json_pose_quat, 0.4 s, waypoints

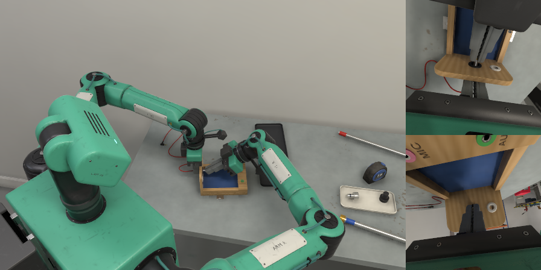R 519 122 65, -57 59 -57, -72 -69 0, 2. L 488 154 69, 0 1 -100, -72 -70 0, 3. Base. Camera -95 -530 1047, 50 54 -68, 71 -71 -5
{"right": {"position": [0.519, 0.122, 0.065], "rotation": [0.183, -0.816, 0.348, 0.425], "gripper": 0.002}, "left": {"position": [0.488, 0.154, 0.069], "rotation": [0.003, -0.921, 0.390, 0.004], "gripper": 0.003}, "base": [0.000, 0.000, 0.000]}

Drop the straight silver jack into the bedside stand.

{"right": {"position": [0.523, 0.118, 0.065], "rotation": [0.186, -0.816, 0.346, 0.424], "gripper": 0.000}, "left": {"position": [0.486, 0.157, 0.076], "rotation": [-0.002, -0.921, 0.390, 0.005], "gripper": 0.030}}
